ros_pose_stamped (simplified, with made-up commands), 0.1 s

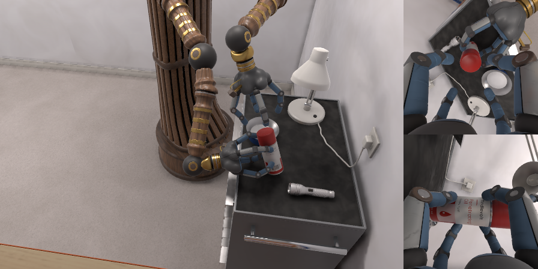R 884 -287 1070, 49 86 13, 29 -30 91, 81, tips 0 -52 178, 50 -6 177, -6 49 177, -48 5 177. L 817 -279 1209, 46 8 -88, -40 -87 -29, 101, tips 0 61 179, 60 0 179, 0 -60 179, -61 0 179. Camera 1356 -938 2005, -54 40 -74, 59 80 0
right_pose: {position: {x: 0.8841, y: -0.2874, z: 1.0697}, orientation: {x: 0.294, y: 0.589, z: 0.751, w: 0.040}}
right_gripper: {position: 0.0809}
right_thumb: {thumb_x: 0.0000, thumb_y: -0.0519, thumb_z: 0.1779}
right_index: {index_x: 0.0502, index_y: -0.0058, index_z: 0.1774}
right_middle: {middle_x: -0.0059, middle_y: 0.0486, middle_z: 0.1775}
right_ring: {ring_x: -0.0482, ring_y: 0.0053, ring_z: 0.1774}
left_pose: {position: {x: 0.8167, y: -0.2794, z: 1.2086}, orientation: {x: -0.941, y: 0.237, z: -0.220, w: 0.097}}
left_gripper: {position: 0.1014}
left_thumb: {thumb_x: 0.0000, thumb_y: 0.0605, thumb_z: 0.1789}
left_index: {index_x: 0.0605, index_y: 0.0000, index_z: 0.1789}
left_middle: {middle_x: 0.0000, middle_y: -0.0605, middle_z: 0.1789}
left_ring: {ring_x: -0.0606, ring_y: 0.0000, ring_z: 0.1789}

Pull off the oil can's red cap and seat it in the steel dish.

right_pose: {position: {x: 0.8843, y: -0.2867, z: 1.0706}, orientation: {x: 0.293, y: 0.589, z: 0.752, w: 0.039}}
right_gripper: {position: 0.0658}
right_thumb: {thumb_x: 0.0000, thumb_y: -0.0347, thumb_z: 0.1726}
right_index: {index_x: 0.0252, index_y: 0.0152, index_z: 0.1674}
right_middle: {middle_x: 0.0120, middle_y: 0.0256, middle_z: 0.1685}
right_ring: {ring_x: -0.0252, ring_y: -0.0156, ring_z: 0.1684}
left_pose: {position: {x: 0.8349, y: -0.2777, z: 1.1924}, orientation: {x: -0.937, y: 0.244, z: -0.229, w: 0.096}}
left_gripper: {position: 0.1022}
left_thumb: {thumb_x: 0.0000, thumb_y: 0.0608, thumb_z: 0.1790}
left_index: {index_x: 0.0612, index_y: 0.0000, index_z: 0.1790}
left_middle: {middle_x: 0.0000, middle_y: -0.0612, middle_z: 0.1790}
left_ring: {ring_x: -0.0609, ring_y: 0.0000, ring_z: 0.1790}
